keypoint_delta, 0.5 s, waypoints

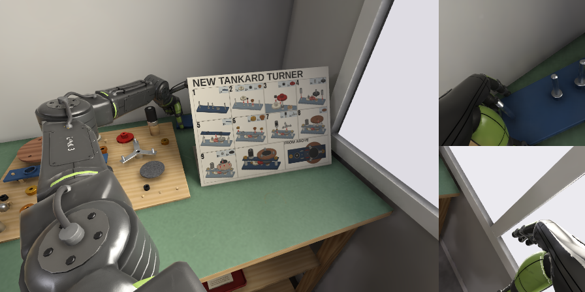R 431 212 -19, 0 100 -1, 66 0 75, 96, tips 15 -12 123, 21 106 124, 4 106 125, -13 107 122, -28 104 102. L -154 453 747, 23 97 4, 15 1 -99, 58, tips 16 2 125, 15 -96 125, 6 -45 62, -10 -43 56, -22 -42 51. Base. Head 52 38. Camera 471, 0 62 79, 100 0 0

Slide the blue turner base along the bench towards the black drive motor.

R500500498500500501500500501 L500500499501499496499499505t500504500i500497500m500500500r500501500l501501500 B500500500 E500500
